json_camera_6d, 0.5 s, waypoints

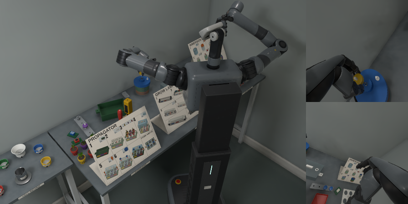R 468 -493 1913, 1 77 64, -38 -59 71, 70, tips 17 -13 122, 29 104 124, 6 44 75, -13 40 66. L -89 -227 2129, 2 77 64, 36 59 -73, 28, tips 17 -23 123, 25 -67 125, 6 -67 124, -14 -43 56. Base. Camera 1366, -1 -77 -64
{"right": {"position": [0.468, -0.493, 1.913], "rotation": [-0.925, 0.252, -0.284, -0.379, -0.590, 0.713], "gripper": 0.070, "thumb": [0.017, -0.013, 0.122], "index": [0.029, 0.104, 0.124], "middle": [0.006, 0.044, 0.075], "ring": [-0.013, 0.040, 0.066]}, "left": {"position": [-0.089, -0.227, 2.129], "rotation": [0.934, -0.238, 0.265, 0.356, 0.589, -0.726], "gripper": 0.028, "thumb": [0.017, -0.023, 0.123], "index": [0.025, -0.067, 0.125], "middle": [0.006, -0.067, 0.124], "ring": [-0.014, -0.043, 0.056]}, "base": [0.000, 0.000, 0.000]}

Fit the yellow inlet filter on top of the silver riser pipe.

{"right": {"position": [0.468, -0.493, 1.914], "rotation": [-0.925, 0.252, -0.284, -0.379, -0.590, 0.713], "gripper": 0.070, "thumb": [0.017, -0.013, 0.121], "index": [0.029, 0.106, 0.124], "middle": [0.006, 0.044, 0.075], "ring": [-0.013, 0.040, 0.066]}, "left": {"position": [-0.088, -0.205, 2.149], "rotation": [0.934, -0.232, 0.270, 0.356, 0.592, -0.723], "gripper": 0.013, "thumb": [0.019, -0.040, 0.119], "index": [0.024, -0.058, 0.122], "middle": [0.006, -0.060, 0.122], "ring": [-0.013, -0.043, 0.056]}, "base": [0.000, 0.000, 0.000]}
